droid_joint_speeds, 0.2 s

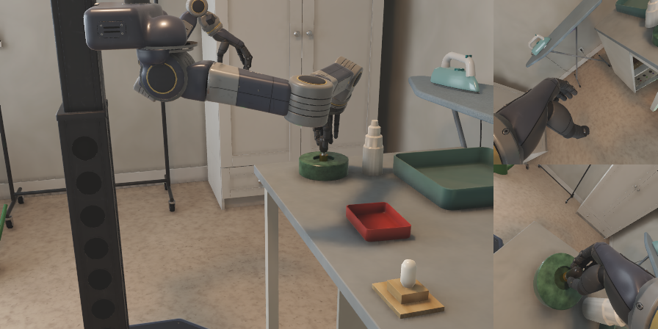R joints 22 81 -85 72 105 -64 -46, 514 16 894, 0 -1 -100, 0 100 -1, 17, tips 15 31 124, 21 63 125, 3 63 126, -12 58 122, -28 60 109. L joints -90 -67 143 109 77 -109 0, 348 447 1048, 0 0 -100, -100 0 0, 73, tips 15 -3 124, 21 -91 125, 4 -91 125, -12 -92 122, -28 -93 108. Torso joints 519. Base. Camera -2 -1386 1312, 20 93 -31, 98 -21 -2

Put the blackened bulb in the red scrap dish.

[-0.72, -0.02, 0.39, -1.30, 0.48, -1.43, -2.23, 0.98, 0.000, 0.000, 0.000, -0.001, 0.006, 0.004, 0.000, 0.000, 0.000, 0.000, 0.000, 0.000, 0.000, 0.000, 0.000, 0.00, 0.00, 0.00, 0.00, 0.00, 0.00, 0.00, 0.23, 0.000, 0.000, 0.000, 0.000, 0.000, 0.000, 0.000, 0.000, 0.000, 0.000, 0.000, 0.000, 0.000, 0.000, 0.000, -0.001, 0.000, 0.000, 0.00]
